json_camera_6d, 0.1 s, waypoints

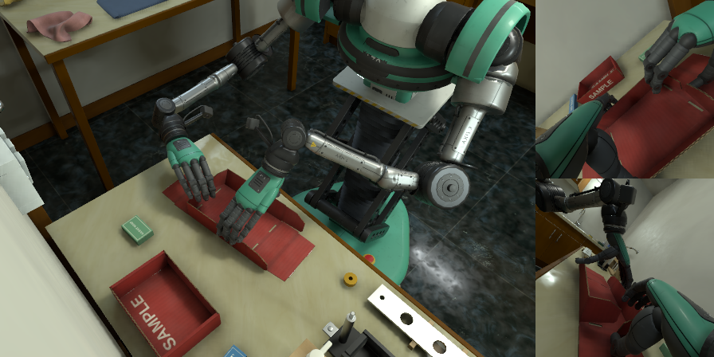R -147 29 985, 28 93 23, 39 11 -91, 56, tips 16 12 121, 21 83 126, 4 83 125, -13 84 122, -28 86 109. L -38 85 940, -2 66 75, 72 -51 47, 96, tips 15 35 108, 21 -130 107, 4 -123 115, -12 -122 112, -29 -118 92. Base. Camera 794, 1 -66 -75
{"right": {"position": [-0.147, 0.029, 0.985], "rotation": [0.876, -0.352, 0.330, 0.389, 0.111, -0.914], "gripper": 0.056, "thumb": [0.016, 0.012, 0.121], "index": [0.021, 0.083, 0.126], "middle": [0.004, 0.083, 0.125], "ring": [-0.013, 0.084, 0.122], "little": [-0.028, 0.086, 0.109]}, "left": {"position": [-0.038, 0.085, 0.940], "rotation": [-0.691, -0.549, 0.471, 0.723, -0.510, 0.467], "gripper": 0.096, "thumb": [0.015, 0.035, 0.108], "index": [0.021, -0.130, 0.107], "middle": [0.004, -0.123, 0.115], "ring": [-0.012, -0.122, 0.112], "little": [-0.029, -0.118, 0.092]}, "base": [0.000, 0.000, 0.000]}

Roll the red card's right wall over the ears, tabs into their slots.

{"right": {"position": [-0.148, 0.033, 0.989], "rotation": [0.876, -0.353, 0.327, 0.388, 0.115, -0.914], "gripper": 0.071, "thumb": [0.016, -0.002, 0.121], "index": [0.021, 0.083, 0.126], "middle": [0.004, 0.083, 0.125], "ring": [-0.013, 0.083, 0.122], "little": [-0.028, 0.085, 0.109]}, "left": {"position": [-0.044, 0.087, 0.933], "rotation": [-0.691, -0.547, 0.472, 0.722, -0.506, 0.472], "gripper": 0.096, "thumb": [0.014, 0.029, 0.111], "index": [0.021, -0.127, 0.109], "middle": [0.004, -0.125, 0.112], "ring": [-0.012, -0.123, 0.111], "little": [-0.029, -0.119, 0.091]}, "base": [0.000, 0.000, 0.000]}
